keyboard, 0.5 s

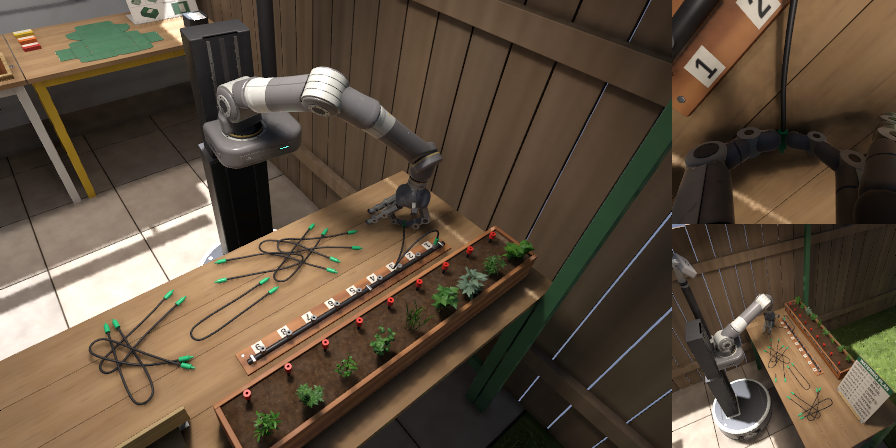R 276 1043 1054, -10 99 -5, -98 -9 17, 5, tips 0 -16 157, 30 120 161, 0 12 159, -30 119 162. Base. Camera 1873, 3 70 71, 100 -4 0

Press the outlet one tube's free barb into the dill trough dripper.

> r21 x5 thumb 0 5 -1 index 0 -12 8 middle 0 -6 -3 ring 0 -14 9
